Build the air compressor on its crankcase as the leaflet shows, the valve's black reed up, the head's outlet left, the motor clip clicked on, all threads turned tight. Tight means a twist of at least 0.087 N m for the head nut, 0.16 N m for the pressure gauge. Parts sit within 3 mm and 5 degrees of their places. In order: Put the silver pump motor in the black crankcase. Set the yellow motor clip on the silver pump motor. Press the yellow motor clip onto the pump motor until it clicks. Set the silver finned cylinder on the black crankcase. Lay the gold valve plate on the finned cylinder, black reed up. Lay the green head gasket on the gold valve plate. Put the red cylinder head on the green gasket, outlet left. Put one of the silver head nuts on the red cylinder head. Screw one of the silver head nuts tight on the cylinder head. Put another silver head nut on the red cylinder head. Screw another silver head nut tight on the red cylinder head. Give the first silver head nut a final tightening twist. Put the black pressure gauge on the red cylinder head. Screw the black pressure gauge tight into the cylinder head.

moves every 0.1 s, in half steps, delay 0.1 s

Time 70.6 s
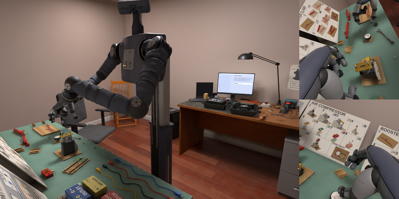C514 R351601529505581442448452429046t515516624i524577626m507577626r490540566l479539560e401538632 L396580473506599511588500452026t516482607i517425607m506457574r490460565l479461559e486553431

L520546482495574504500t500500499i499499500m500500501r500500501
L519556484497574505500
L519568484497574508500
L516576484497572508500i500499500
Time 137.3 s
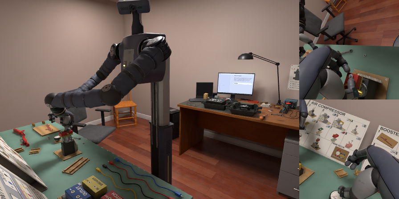C514 R351601530505581442448452429046t515516624i524577626m507577626r490540566l479539560e401538632 L387601489500600499512499401008t519472607i518441608m507456565r491460559l478460553e458542442

L504498498502394501500t500497500i500497500m500500505r499500503l500500502e583564493
L501498498500396500500t499497500m500500506r500500504
R499500502 L498500499500398500500m500500506r500500504l500500502e557554523
L498500499499396502500r500499503
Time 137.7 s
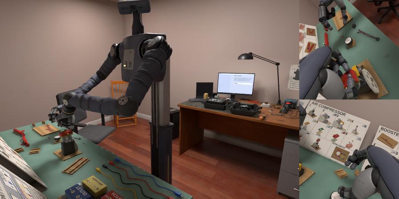C514 R351601529505581442448452429046t515516624i524577626m507577626r490540566l479539560e401538632 L387600488501600500578499438007t518469606i518438608m507456571r490460562l478460555e475553438

L501502498499392502500t500497500i500503500m499500503r500500503l501501504
L501500498499388502500t500495500i500505500
L503502500499388502500i500505500m500500501
L502502501497426500500t500502500i501505500
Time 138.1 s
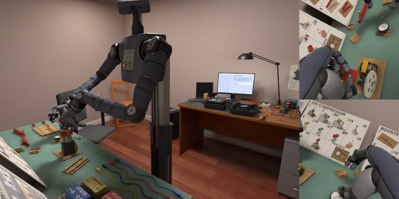C514 R351601529505581442448453429046t515516624i524577626m507577626r490540566l479539560e401538632 L388601488500600501599500513002t517466607i518441608m506457574r490460566l479461559e482565450

Li501505500
L498502496498498499500t500502499i500501499
R501500498 L501502496500504500500t500497499i500502498m500500499r500500499l500500499
L502500497500504500500t501494498i501503497m500500497r500500497l500500497
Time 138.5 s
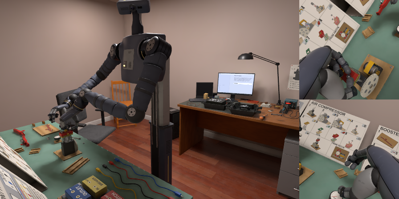C514 R351601529505581442448452429046t515516624i524577626m507577626r490540566l479539560e401538632 L387601488500600500594500533002t518468606i519445608m506457574r490460566l479461559e482568459

L502500501498510499500
L499500502498546499500t500495498i501505498m500500497r500500497l501500497
L498500503500586500500t500496499i500504499m500500497r500500497
L498502503502606501500t500497499i500503499m500500497r500500497l501499498
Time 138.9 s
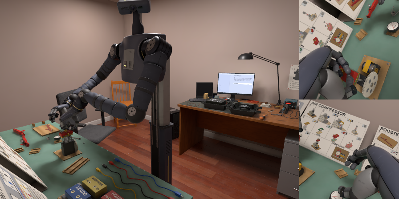C514 R351601530505581442448452429046t515516624i524577626m507577626r490540566l479539560e401538632 L388601488501600499600499510000t518466606i519445607m507456570r490460562l479461556e482567455

L499502502502608501500t500496498i500504498m500500497r500500497l500499498
L499502502501604498500t501495497m500500497l500499498
L498502503501600498500t501494497i501505497m500500497r500499498l500499498
L498502503503600500500i501506497m500500497r499499498
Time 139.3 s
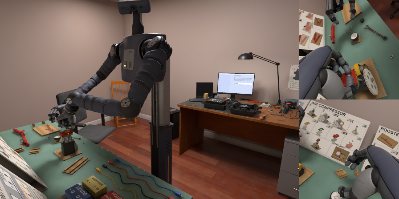C514 R351601529505581442448452429046t515516624i524577626m507577626r490540566l479539560e401538632 L388601489500600499583499444000t518466606i519445607m507456567r491460559l479460553e477555439

L498502503503602500500t500493497l500499498
L497502505502604501500m500499498r500499498
L498502506500608500500
L498502506501596498500t500496498i501504498r500499500
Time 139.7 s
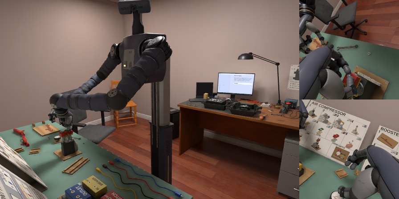C514 R351601529505581442448452429046t515516624i524577626m507577626r490540566l479539560e401538632 L388601489499600499513499401001t519466606i519445607m507456563r490459557l479459551e464546440

L498502506501558498500t500499500i500501500m500501501r500500501l500500501
L499502504501524498500t500501500i500499500
Lt498503500i499497500r500501501
L500502503t498504500i499495500
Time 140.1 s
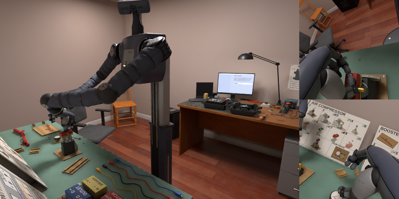C514 R351601529505581442448452429046t515516624i524577626m507577626r490540566l479539560e401538632 L388601489500600500477500403001t520467607i519445607m507456564r490459557l478459552e453541447

hold
Lt499503500
L497500500t498502500
L497498500500504500500
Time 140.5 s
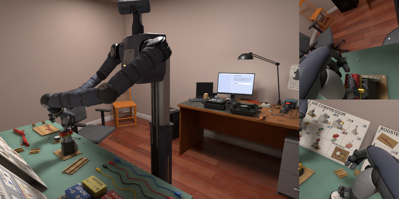C514 R351601530505581442448452429046t515516624i524577626m507577626r490540566l479539560e401538632 L388601490500600500476500403006t520470606i518440607m507457564r490459558l478459552e453541448

L498496499500488500500t498502501
L497498498500440500500t497502501
R500500497 L498502496500402500500
L501500496500390500500
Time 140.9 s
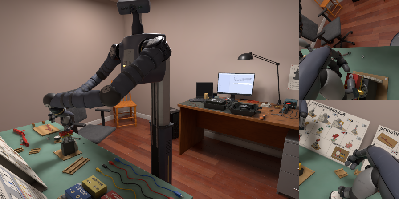C514 R351601530505581442448452429046t515516624i524577626m507577626r490540566l479539560e401538632 L387600490500600500494500400008t519471606i518440607m507457564r490459558l478459552e457543444

R503498500 L501498498500392500500t500498500i500498500m500500503r500500502l501501502e582550477
R502500501 L501498498502394501500t501497499m500500506r500502503l500502503
R499500502 L501500498500396503500m500500506r500501505l500501502e564552514
R499500502 L500500500499396502500t500498500m500500506l501502503
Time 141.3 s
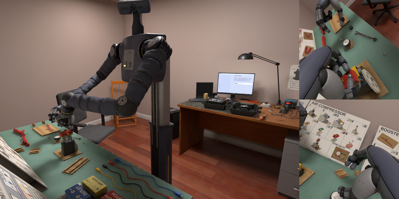C514 R351601529505581442448452429046t515516624i524577626m507577626r490540566l479539560e401538632 L387600488501600500574499433007t518470606i518439607m507457569r490461560l479460554e474553438

L500500500500394500500m500500505r500500504l501501505
L501500498499388502500t499495500i500504500r500499504
L502504497497384500500t500495500
L503504500497412500500i500504501
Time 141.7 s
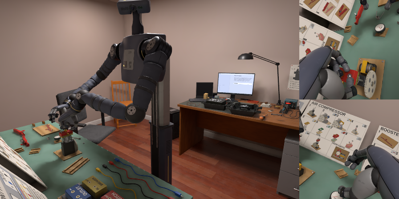C514 R351601529505581442448452429046t515516624i524577626m507577626r490540566l479539560e401538632 L388601488500600501600500507003t517466606i518440607m507457574r490460566l479461559e482565450

Lt501502500i501505500
hold
L500502497498504499500
L501502498500506500500t500498499i500501499m500500499r500500499
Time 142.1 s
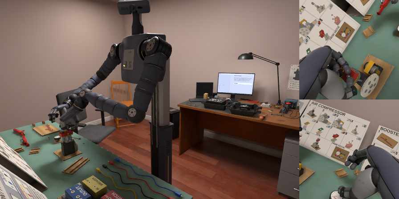C514 R351601530505581442448452429046t515516624i524577626m507577626r490540566l479539560e401538632 L387601488500600500594500534001t518468607i519445608m507457574r490460566l479461559e482569460

L503500500500506500500t500495498i500502498m500500497r500500497l500500498
L502500501500532500500t500497499i500501499l500500497
L498502503500576500500t500497499i501503499m500500497r500500497
L498502503500604500500i501504498m500500497r500500497l501500497
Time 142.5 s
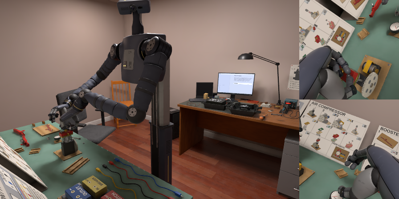C514 R351601530505581442448452429046t515516624i524577626m507577626r490540566l479539560e401538632 L388601489500600500599500515000t518466606i519444607m507457572r491460564l479461557e482568457

L498502499501612498500t500497499i501505498m500500497
L497502500501610498500t500496498i501506497m500500497r500500497l501499498
L497500500502606501500t500495497m500500497r499500497l500499498
L499500502502602501500t499494497i500506497m500500497l500500498
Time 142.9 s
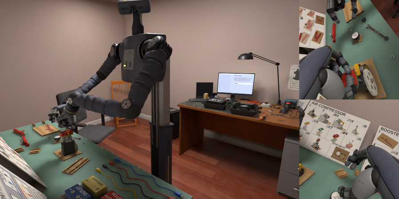C514 R351601529505581442448452429046t515516624i524577626m507577626r490540566l479539560e401538632 L387601489501600499585499447000t519466606i519445607m507457568r491460561l480461555e478557440

L499500502503602500500m500500497r500499497l500499498
L499500502501604498500i501506497r500499498
L498500503501608498500m500499498l500499499
L498500503503600500500t499496498i501504497
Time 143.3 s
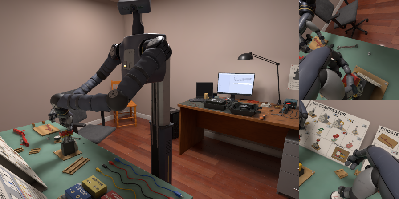C514 R351601529505581442448452429046t515516624i524577626m507577626r490540566l479539560e401538632 L388601489500600499525499403000t519466606i519445608m507457565r490459558l479460552e464547440

L495500504503562500500t500499500i500501500m500500501
L495500504500526500500t500501500i500499500r500500501l500501501
L498498503500510500500t499503500i500497500
L498496503500494500500t498504501i499496500
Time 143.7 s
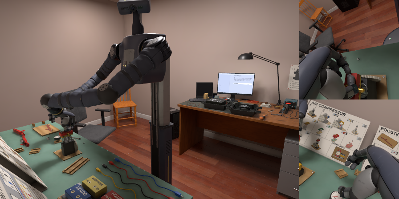C514 R351601529505581442448452429046t515516624i524577626m507577626r490540566l479539560e401538632 L388601490500600500477500403000t521466606i519445608m507456565r490459557l479460552e453542447

L496496502498454499500t498504501i499496500
L496500499498416499500t498503500
L501500496500400500500
L503500495502398501500t498495500i501505501m499500509r500501508l501501507
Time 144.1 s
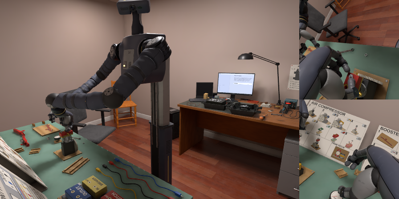C514 R351601530505581442448452429046t515516624i524577626m507577626r490540566l479539560e401538632 L387601490501600499517499402008t519471607i518441608m507456565r490459558l478460553e460545443

R501500498 L501502496500398503500t498495500i500505500
L500502497500410503500t499495500i501505500l500500505
L500502500502448501500t500499500i500503500
L499502502500486500500t501499498i501503498r500500499
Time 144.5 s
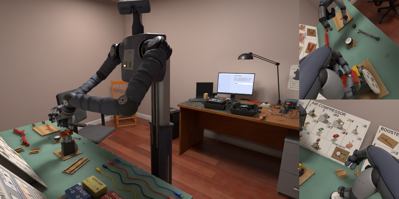C514 R351601529505581442448452429046t515516624i524577626m507577626r490540566l479539560e401539632 L387601489500600500575500434001t517467607i519445608m506457573r490460566l479461559e475552437

R499500502 L499504502498502499500t501497498m500500498r500500498l500499498
L499502502500506500500i501503498m500500497r500500497
L499502502500506500500r500500497l501500497
L498502503500514500500t500496498i500505498m500500497r500500497l501499498
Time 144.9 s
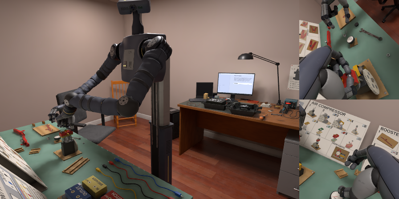C514 R351601529505581442448452429046t515516624i524577626m507577626r490540566l479539560e401538632 L387601489500600500575500434001t518467607i519445608m506456571r490460564l478460558e476553437

L499502504498546499500t500496497i500505497m500500497r500500497l501499498
L498504506498578499500t500495497i501506496m500500497r500500497l500500498
L498504506501592498500m500500497r500500497l500500498
L501502506501594498500
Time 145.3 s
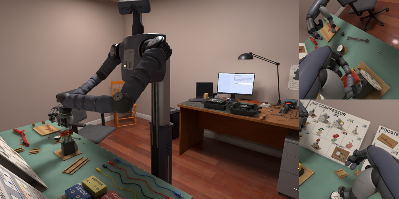C514 R351601529505581442448452429046t515516624i524577626m507577626r490540566l479539560e401538632 L387601489500600499551499414001t519467607i519445608m506456568r490460560l479460555e470549437

L501502506500594500500m500500497r500499498l500499498
L501502506500586500500
L501502506501552498500
L499500504501520498500t498495497m500499498r499499499l500499498
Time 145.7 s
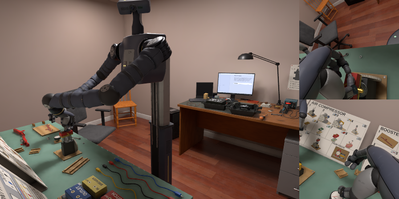C514 R351601529505581442448452429046t515516624i524577626m507577626r490540566l479539560e401538632 L387601489499600499487499401001t520466606i519445608m506456565r490459558l479459553e455542445

hold
hold
L500500500r500499499
hold
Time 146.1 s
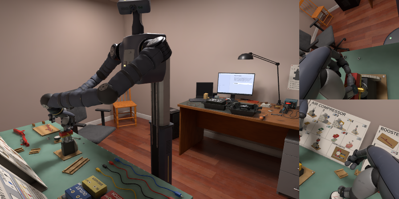C514 R351601529505581442448453429046t515516624i524577626m507577626r490540566l479539560e401538632 L388601489500600500479500402001t520466606i519445608m506455563r490459557l478458551e453541447

hold
hold
L500500500
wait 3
Lt497496497r500499500
Lt499498499i501503499
Lt500501500i500499500r500501500
Lt500502500i500498500r500501500
Lt500504501i499497500
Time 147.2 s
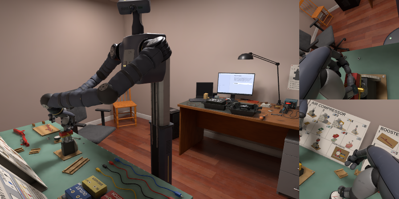C514 R351601529505581442448452429046t515516624i524577626m507577626r490540566l479539560e401538632 L388601489500600500479500402002t520467606i519445608m506455563r490458556l478458551e453541447

Lt500505502i499496500
Lt498507500i499492500m500501504r500501502l500501501
Lt497506500i499493500m500500506r500501506l501502505
Lt496505499m500500506l500501504
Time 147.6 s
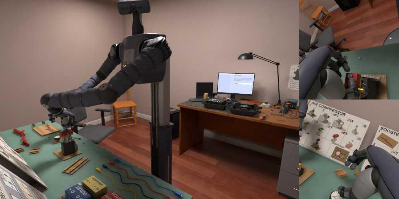C514 R351601530505581442448452429046t515516624i524577626m507577626r490540566l479539560e401538632 L388601489500600500479500402011t520473607i518438608m506456565r490459557l478459551e453541447

Lm500500506l501502504
Lt496502500m500501505r500500502l501502503
L499492502t497501500r500500502l501501503
L498482503t497500500m500500502r500500502
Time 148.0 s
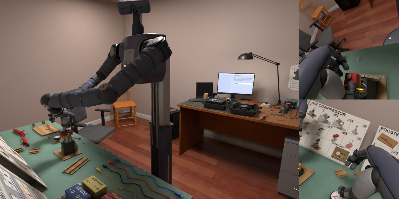C514 R351601529505581442448452429046t515516624i524577626m507577626r490540566l479539560e401538632 L388601489500600500479500402015t518476606i518435608m506457573r490459563l479461557e453541447

L495464504r500500502
L498450503i500501500r500500502l500500502
L502442504500494500500t501496500
L503444510501484498500t502495500
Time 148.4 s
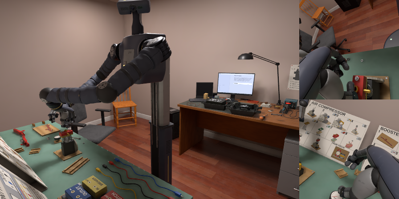C514 R351601529505581442448452429046t515516624i524577626m507577626r490540566l479539560e401538632 L387594490500600500479500402015t515476606i518435608m506457574r490459565l479461559e453539445

L502462521501466496500
L503486537500448493500t501500499i500502499
L502512548500436493500t500501500i500501500
L502532556500430493500t500500499i500502500e533536499
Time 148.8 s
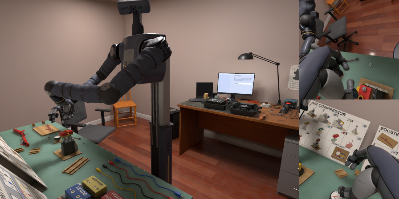C514 R351601529505581442448452429046t515516624i524577626m507577626r490540566l479539560e401538632 L388586496503600500509500400011t517472606i518436608m506457574r490459566l479461560e456540442

L504558557503432492500t501496499i501504498m500500498r500500498l500499498e534542507
L505582552505434493500t500499501i500500499m500500501r500501500l500499500
L505594545503442495500t500499501i499498500m500500501
L505594535504454498500r500500501l500500501
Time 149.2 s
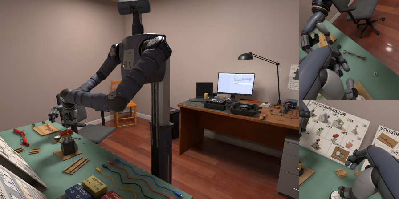C514 R351601529505581442448452429046t515516624i524577626m507577626r490540566l479539560e401538632 L389600507508600505556500417008t517470606i518438607m506457574r490460565l479460559e463549443

L503584524503466500500i500499501
L502572514501474498500
L501554508501482498500
L501538506500490500500
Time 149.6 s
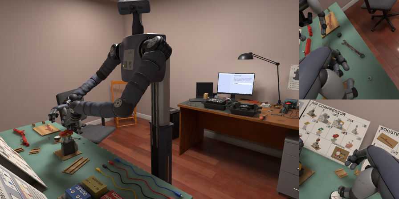C514 R351601529505581442448452429046t515516624i524577626m507577626r490540566l479539560e401538632 L389617512509599509574500432009t517470606i518436608m506457574r490460566l478460560e469558450

L500520503499494502500
hold
hold
L503508502500500500500
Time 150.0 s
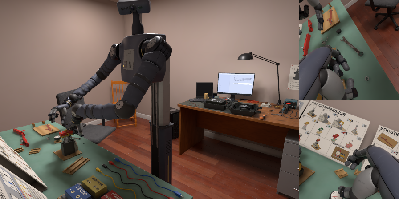C514 R351601529505581442448452429046t515516624i524577626m507577626r490540566l479539560e401538632 L389620513508599509576500435009t517470606i518436608m506457574r490460566l478460560e471560453

L508518506500498500500
L512530511500496500500
L514538512500496500500
L512538511500496500500
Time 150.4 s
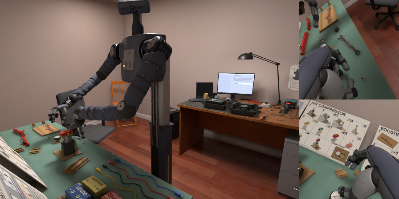C514 R351601529505581442448452429046t515516624i524577626m507577626r490540566l479539560e401538632 L390624514508599509577500437009t517470606i518436608m506457574r490460566l478460560e472562454

L509532509
L507530505
L503526502
L502524501
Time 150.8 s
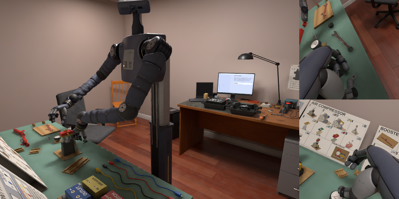C514 R351601529505581442448452429046t515516624i524577626m507577626r490540566l479539560e401538632 L392632516508599509578500438009t517470606i518436608m506457574r490460566l478460560e473564457

L502520501
L502512501
hold
hold
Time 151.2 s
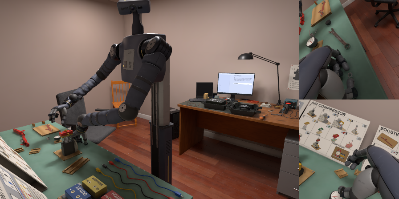C514 R351601529505581442448452429046t515516624i524577626m507577626r490540566l479539560e401538632 L393636516508599509578500438009t517470606i518436608m506457574r490460566l478460560e473565459

Lt500496500i500504500
Lt500495500i500505500
Li500505500
Li500505500
Lt500499500i500505500
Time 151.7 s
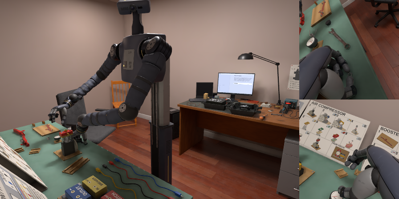C514 R351601529505581442448452429046t515516624i524577626m507577626r490540566l479539560e401538632 L393636516508599509578500438002t517466606i518441608m506457574r490460566l478460560e473565459

Lt500499500i501505500
Lt500502500i500501500
Lt500499498i500502498m500500499r500500499l500500499
Lt501497498m500500497r500500497l500500497
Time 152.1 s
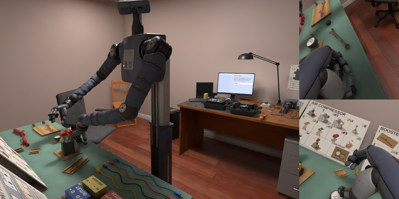C514 R351601529505581442448452429046t515516624i524577626m507577626r490540566l479539560e401538632 L393636516508599509578500438001t517466607i519444608m506457574r490460566l478460560e473565459

Lt501496498i501503498
Lm500500497r500500497l501500497
Lm500500497r500500497
Lt500496499i500504499m500500497l501499498
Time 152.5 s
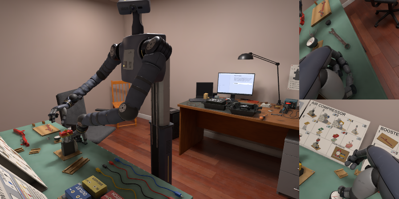C514 R351601529505581442448452429046t515516624i524577626m507577626r490540566l479539560e401538632 L393636516508599509578500438000t518465605i519444607m506457570r490460562l479460556e473565459

L500498500i500505498m500500497r500500497l500500498
L500490500t501495498m500500497l500500498
L500480500
L501470498500498500500t501495498m500500497r500499498l500499498
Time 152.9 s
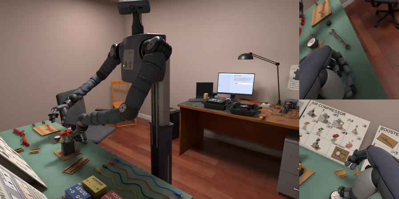C514 R351601529505581442448452429046t515516624i524577626m507577626r490540566l479539560e401538632 L393635516508599509578500438000t518465606i519445608m506456567r490460559l479460554e474565459

L500462497500496500500t500497499i501503499m500499498
L499452494500494500500m500499500r499498500l500499500
L499444492500490500500m500500502l500500501
L496430485500484500500r500500502l500500502
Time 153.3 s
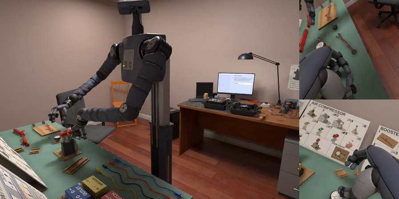C514 R351601529505581442448452429046t515516624i524577626m507577626r490540566l479539560e401538632 L393625516507599510581500441000t518465606i519445608m506456565r490458558l478459553e475564456

L493414478500480500500m500500502
L489402470500474500500i500503498e502486470
L486398458500468500500
L481402444501462498500t500496498i500504497m500500499r500499499l501500499
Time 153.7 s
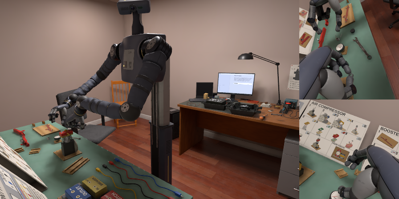C514 R351601529505581442448452429046t515516624i524577626m507577626r490540566l479539560e401538632 L391609511505599511588500453000t518465606i519445608m506456567r490459560l478459554e476562450

L478414431501456498500t501495498m500500498r500499498
L473436417500450500500i501505498m500500497l500500498
L472464412498446499500t501494497i501505497r499499498
L473494420498448499500m500499498r499499498l500499498
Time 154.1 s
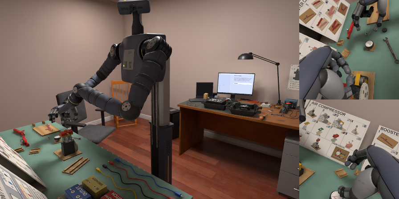C514 R351601529505581442448452429046t515516624i524577626m507577626r490540566l479539560e401538632 L385590494501599513599501489000t518465606i519445608m506456565r490458558l478459553e477560446

L476518434500454500500
L485532452500462500500
L489534467498470499500
L494528481497478500500
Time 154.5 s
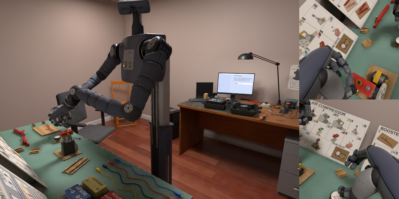C514 R351601529505581442448453429046t515516624i524577626m507577626r490540566l479539560e401538632 L381593481497599513598500521000t518465606i519445608m506455563r490457556l478458551e478562447

L497518490499486502500t500496498i501504498
L500510497t500497499i501502499m500501501r500500501l500501501
L501504498500498500500m500501503r500501502l501501502
Lr500501503l501501502
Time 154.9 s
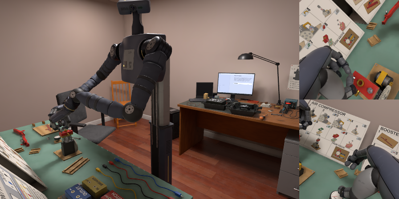C514 R351601529505581442448452429046t515516624i524577626m507577626r490540566l479539560e401538632 L380597479496599512595500530000t518465606i519445608m506455564r490457557l478459552e479563449

L500500500m500500503l501501502
hold
L500504500
L500508500498500499500
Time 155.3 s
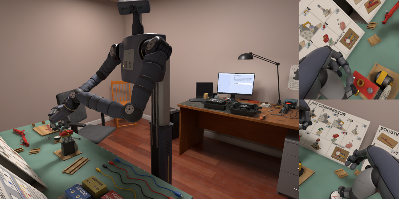C514 R351601529505581442448452429046t515516624i524577626m507577626r490540566l479539560e401538632 L380597479496599512595500530000t518465607i519445608m506456567r490458560l479460554e479563450

L500510500
L500508500
L502508501
L502510501
